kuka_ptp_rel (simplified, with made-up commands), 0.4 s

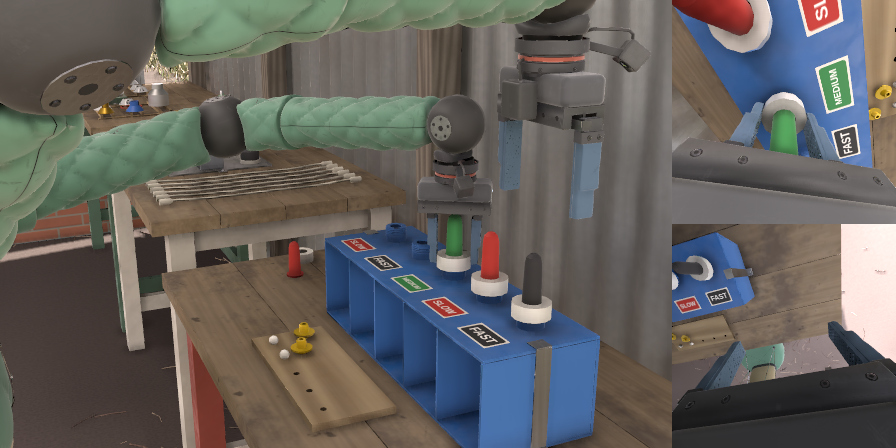R joints -23 133 32 96 129 -88 26, 721 -439 399, 0 0 -100, 0 -100 0, 110. L joints 99 20 -89 83 97 -95 -61, 850 -41 186, 0 0 -100, -82 57 0, 53. Torso joints 476. Base. Camera 236 -1101 611, 35 89 -29, 93 -37 -2

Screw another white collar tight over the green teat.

L: PTP_REL {A1 -1.02, A2 -0.12, A3 1.53, A4 -0.06, A5 -1.06, A6 -1.47, A7 -47.45}
L: GRIP(42.5)
